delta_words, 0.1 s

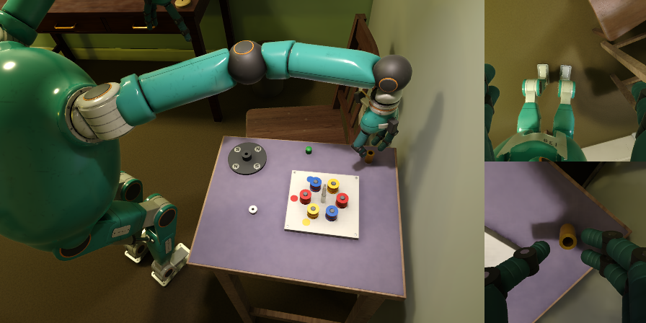R 231 712 530, 0 100 0, 87 0 49, 30, tips 0 -24 146, 12 23 147, -12 23 147. L -289 561 903, 0 100 0, 80 0 -60, 126, tips 0 75 145, 12 -74 147, -12 -74 147. Base. Camera 768, -10 80 58, 99 13 0

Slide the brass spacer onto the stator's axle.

R right 1 down 9 close 7t500506498i500496499m500495499 L right 0 B500500500
